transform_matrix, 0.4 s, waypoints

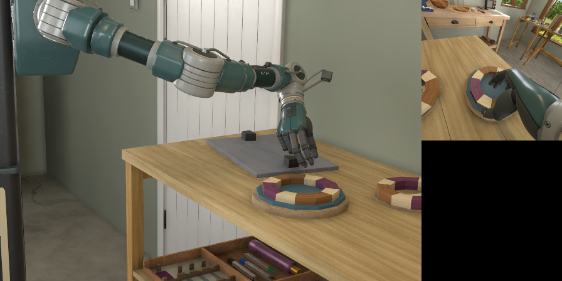R 633 -335 94, 32 -27 -91, -64 -77 0, 57, tips 15 10 124, 24 82 125, 6 83 126, -10 40 66, -21 39 59. Base. Camera -103 -1838 565, 29 92 -25, 95 -30 2
matrix: 0.702 -0.637 0.317 0.633 -0.579 -0.771 -0.267 -0.335 0.415 0.004 -0.910 0.094; gripper: 0.057; thumb: 0.015 0.010 0.124; index: 0.024 0.082 0.125; middle: 0.006 0.083 0.126; ring: -0.010 0.040 0.066; little: -0.021 0.039 0.059
base: 0.000 0.000 0.000

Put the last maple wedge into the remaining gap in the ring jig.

matrix: 0.897 -0.184 0.403 0.567 -0.169 -0.983 -0.073 -0.316 0.409 -0.003 -0.912 0.170; gripper: 0.058; index: 0.024 0.083 0.125
